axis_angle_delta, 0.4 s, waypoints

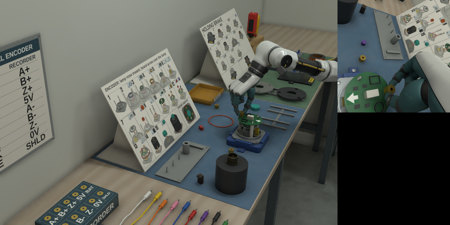R 529 -383 111, -1 1 -100, 100 5 -1, 3, tips 14 34 123, 16 60 125, 6 45 63, -10 43 56, -22 42 51. Base. Camera 1256 756 797, -33 -82 -46, -93 37 0

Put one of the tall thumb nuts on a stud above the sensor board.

position: -0.1 0.1 -0.2; rotation: -0.01 0.00 -1.00 52.9; gripper: 0.0; thumb: 0.2 1.5 -0.5; index: 0.3 -1.6 -0.6; middle: 0.0 0.0 0.0; ring: 0.0 0.0 0.0; little: 0.0 0.0 0.0
base: 0.0 0.0 0.0
